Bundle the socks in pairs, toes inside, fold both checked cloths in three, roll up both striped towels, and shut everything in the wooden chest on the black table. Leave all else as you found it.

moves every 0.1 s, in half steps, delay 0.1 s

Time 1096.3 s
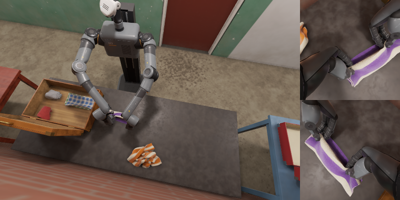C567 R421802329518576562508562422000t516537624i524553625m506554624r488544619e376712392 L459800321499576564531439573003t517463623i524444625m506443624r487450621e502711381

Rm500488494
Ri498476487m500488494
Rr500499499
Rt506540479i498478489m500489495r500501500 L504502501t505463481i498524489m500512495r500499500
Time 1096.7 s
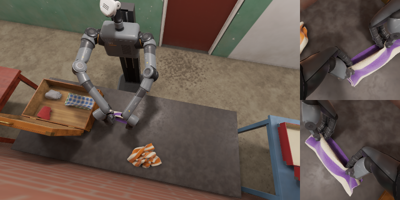C567 R421802329518576562508562422000t516537624i524553625m506553624r488543619e376712392 L459801321500577564531439573003t517463623i524444625m506443624r487450621e502711381

R496500502t503520492i500495497m500503500r499514504 L504500501t502481492i499508496m500499499r499489502
R494496501t500485501i502521502m500522502r497531505 L506498499t500514501i502481501m500484501r497472502
R496496499t500468500i503536500m500534501r496540502 L506496499t500533501i503467500m500471501r497463500
R497494498t500461500i503534499m500531500 L504496498t500537500i503468499m500473500
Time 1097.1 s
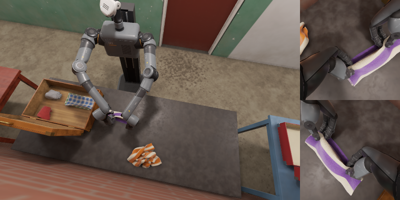C567 R421802329517576562508562422027t517528624i526570626m506572626r485570623e376711392 L459800320500577564531439573028t517473624i526429626m506428625r485426624e502711381

R500490497t500470498 L500492497i502479498m500480499
R499488494t500489499i501507499m500507499r499509499 L498490496t500509499i501494499m500492499r499494498
R499488494t500499500 L499488494
R499488494t500503500i500499500 L499488494t500498500
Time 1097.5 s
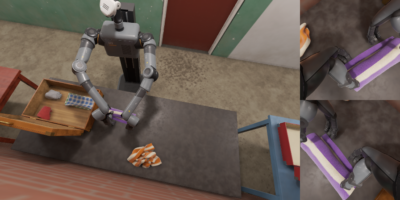C567 R421800328517576562508562422074t517501623i528591625m506590625r484589621e376711392 L459798319500576565531439573072t517498624i528409625m506410625r484410621e501711381

R499488494 L499486494
R499486494497498500500 L499484494497502500500
R501478496491496505500 L498480496490506497500
R500472497485494509500 L497474498482510496500
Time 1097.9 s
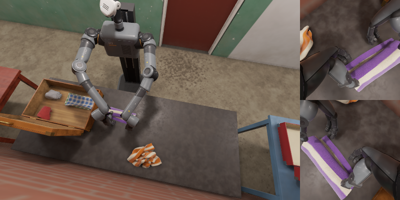C567 R421796326515578561508560420071t517503623i527590625m506590625r484590621e375708392 L459794318502578562532441574070t517497623i528410625m506410625r484410621e502708381

R502470501483492509500e488450503 L497470500480512497500e523446503
R502472504480494509500 L500470503480510497500
R500474510475496509500 L503474510476506499500
R501478518471500508500 L505480519470502502500
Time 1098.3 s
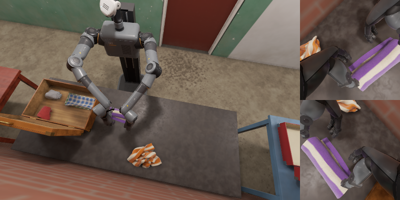C567 R420791326507587548508548413071t517503623i527590625m506590625r484590621e371697394 L459789318508587548536453580070t517497623i528410625m506410625r484410621e509696383

R503478522469500506500 L506480525468500505500
R503476525469500504500 L506478528469500506500
R501478524469500504500 L506478525471500505500e533444526
R501484524471500505500e479462519 L506484525471500505500e539464525
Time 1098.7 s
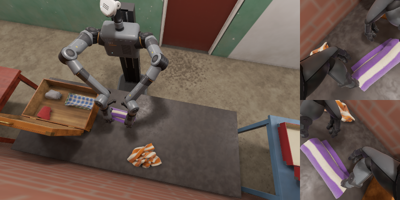C567 R421786331504596527506526404071t517503623i527590625m506590625r484590621e367683398 L460784322505596526537474589070t517497623i528410625m506410625r484410621e517681388

R503492522473500504500e468494515 L504496527473500504500e551492523
R504500521475500503500e463510511 L503504528475502506500e565522518
R502502520475500503500e465516508 L504506524475500506500
R502502520473500502500e472520506 L505504522475500506500
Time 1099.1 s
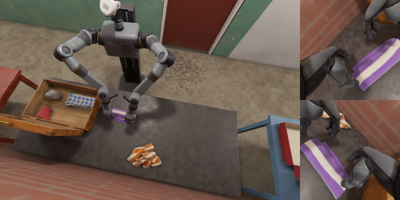C567 R421785335500600507506507400071t517503623i527590625m506590625r484590621e360683401 L461784328501600507539493592070t517497623i528410625m506410625r484410621e529684393

R501504521473502502500e472524506 L508504522473500504500
R501504518478502503500 L506504518476500504500
R503502510488500503500 L504502508486498502500
hold
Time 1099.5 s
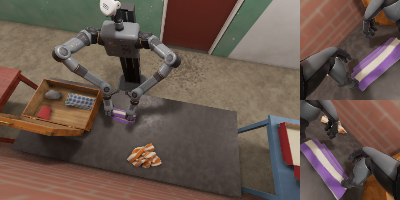C567 R422786338498600492506492400071t517503623i527590625m506590625r484590621e356687401 L462784331499600491539509592070t517497623i528410625m506410625r484410621e539692396

R498500499
hold
hold
hold
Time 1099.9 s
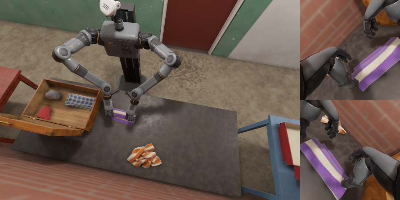C567 R421786338498600492506492400071t517503623i527590625m506590625r484590621e356687401 L462785331499600491538509592070t517497623i528410625m506410625r484410621e539692396

R502500501 L502500501 B501500500
R501500506 L501500506 B503500500
R500500510 L501500511 B505500500
R502500514 L502500514 B507500500
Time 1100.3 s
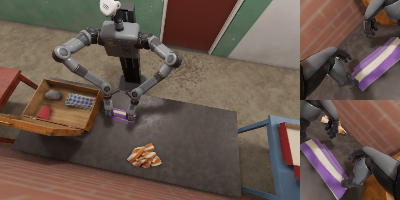C567 R421786338498600492506492401071t517503623i527590625m506590625r484590621e355687401 L462785331499600491538509592070t517497623i528410625m506410625r484410621e539692396

R502500520 L503500518 B509500500
R503500522 L503500522 B512500500
R502500527 L502500527 B513500499
R502502527 L502502527 B514500499
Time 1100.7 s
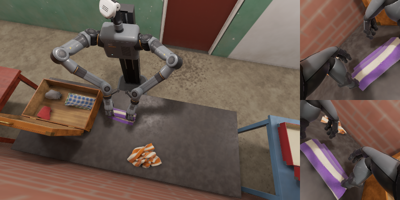C567 R422786339498600492506492401071t517503623i527590625m506590625r484590621e353687397 L462784331499600491538509592070t517497623i528410625m506410625r484410621e541692393

R502500530 L502502530 B515500499
R504500531e498496503 L502500532 B516500500
R504500531e498496503 L505500529e511494512 B516500500
R504500531e495498503 L505500529e510494510 B515500500
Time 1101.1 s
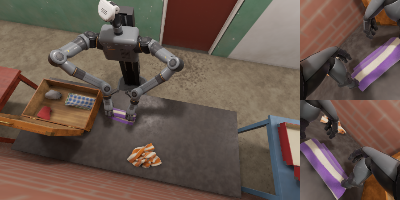C567 R421786338498600492506492400071t517503623i527590625m506590625r484590621e352686391 L462785331499600491538509592070t517497623i528410625m506410625r484410621e543692388

R502500530500500500500e495498503 L502500530e511498509 B514500500
R502500527e496500502 L503500528e511500509 B513500500
R501500524e496500502 L503500525 B512500500
R502500520e499500502 L501500521 B511500500
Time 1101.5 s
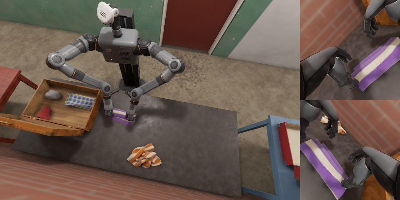C567 R421786338498600492506492401071t517503623i527590625m506590625r484590621e350686386 L462785331499600491538509592070t517497623i528410625m506410625r484410621e545692384

R502500517e499500502 L502500514 B508500500
R501500511e496500502 L501500511 B506500500
R501498508 L501498508
hold
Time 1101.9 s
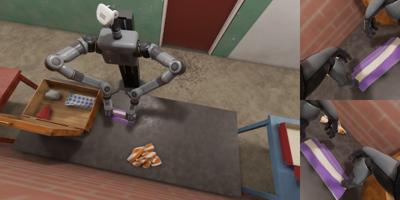C567 R421786338498600492506492400071t517503623i527590625m506590625r484590621e349686383 L461785331499600491538509592070t517497623i528410625m506410625r484410621e545692383

hold
hold
hold
R504512508496504499500t500503500i500498500m500499500r500499500 L503512510493504505500t500498500m500501500r500502500
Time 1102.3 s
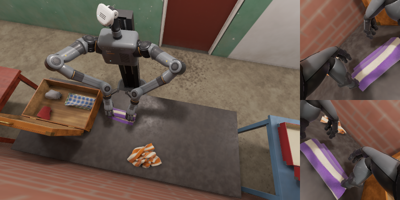C567 R421786339498600492506492400071t517503623i527590625m506590625r484590621e349686384 L462785331499600491538509592070t517497623i528410625m506410625r484410621e545692383

R508526519488506498500t500508500i499493500m500493500r501494500 L505524519487506507500t500492500i499506500m500507500r501507500
R511532524486508499500t500513500i499487500m500488500r501488500 L507528523484506510500t500487500i499511500m500512500r501513500
R513530523486508499500t500513500i499487500m500488500r501488500 L507526521484508510500t500487500i499511500m500512500r501513500
R511530522488508498500t500504500i500498500m500499500r501494500 L505530522484508510500t500491500i499510500m500506500r500505500
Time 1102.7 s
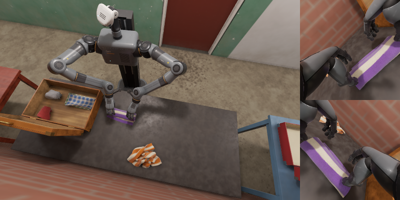C567 R423792343499598483500483401049t517514623i526578625m506580625r484580621e352695380 L462790335492598480542521588049t517486623i527419625m506420625r485421621e550700386

R509530520488508498500t501516498i499492499m500496499r500495500e525536481 L505530522484508510500t500491499i500505499m500502499r500504500
R511530522486508499500t500501500i500498500m500496500e525542481 L507528523484508510500t500502500i500502500m500502500
R511528522486508499500t500501500m500495500e518554487 L507526521484506510500t500501500i500502500m500501500
R507518513t500504500i500496500m500498500e504542495 L502516514489504507500t501487498i499510499m500505500
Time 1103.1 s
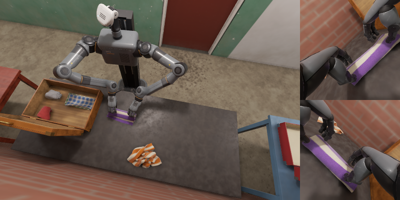C567 R426798347498596473495473404038t517521623i526574624m506576625r485575621e356704377 L463795339484594469544535583042t517482623i526424625m506423624r485425621e554708390

Rt500498501i500500501m500499500e501514498 L501508506t500499500i500501500m500502500
Ri500501500 Lt500492499i500504499m500503499
Ri500502500 Lt499507501i500495500m500500501
R499502502 Li500497500m500499500
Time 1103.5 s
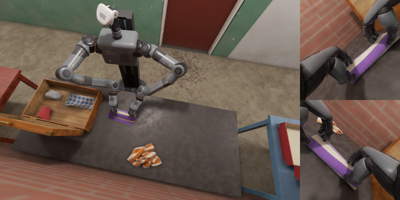C567 R426799347498596472494472404039t517519624i526574625m506575625r485575621e356706377 L463796340483593468544537582031t517476623i526429624m506426624r485425621e554709391

R499506502 L499506502
R500512500 L499512502
R500516500 L500516500
R500516500 L501516498
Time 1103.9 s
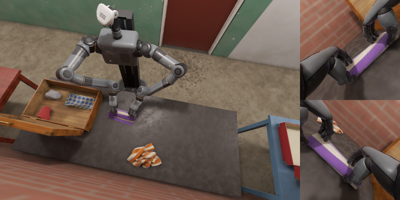C567 R426801347498596473494473404039t517519624i526574625m506575625r485575621e357708376 L463799340483593468545537582039t517481623i526425624m506425624r485425621e554711390

R500516500 L500516500
R500516500e495522503 L500516500m500501500
R500516500e489530507 L500516500
R498516499e489526507 L500516500
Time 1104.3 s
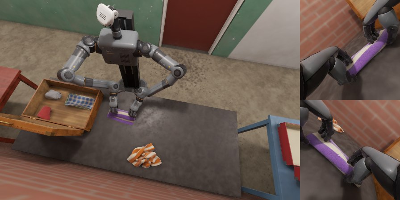C567 R426804347498596472494472404039t517519624i526574625m506575625r485575621e356712377 L463802340482593468545537582039t517481623i526425624m506425624r485425621e553713389

R498516499 L500516500
R500518500 L500516500
R500516500i500501500
hold
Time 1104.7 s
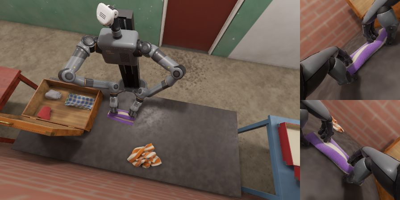C567 R426806347498596471494471404040t517519624i526575624m506575624r485575621e356715377 L463804340482593467544537582039t516480623i526425624m506425624r485425621e552715389

L500508497
Li500501501m500500501
R497512498t500504500i500498501m500498501r500497500 Lt501498500i500502500m500502500r500503500
R498512496t500506499i500496500m500495500r500495500 L500508497496500502500t501496500i500505500m500505500r500505500
R498512493i500496500 L498508496493500505500i499506500m500505500
R498512493t500505500i499495500m500495500r500495500 L498508493491500505500t500497500m500505500r500504500
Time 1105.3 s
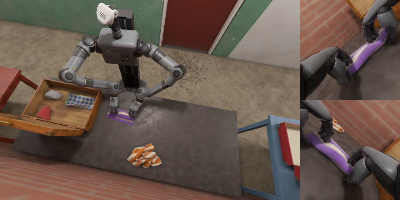C567 R426806347498596471494471404034t517523624i526572625m506573624r485572621e356715377 L463804340482592466544539581034t517478623i526427625m506428625r485428621e552716389

R498512493m500496500r500494500 L498506493492500504500t500498501i499505500m500505500r500504500e497506495
R496512492i500496500m500496500 L498506493t500498501i499506500m500505500r500504500
R496512492t500504500i500495500m500496501r501494500 L497506490499500502500t500497501i499506500m500505500r500504500
R496512492t500505500m500496501r501494500 L497506490t500496500i499507500m500505500r500504500
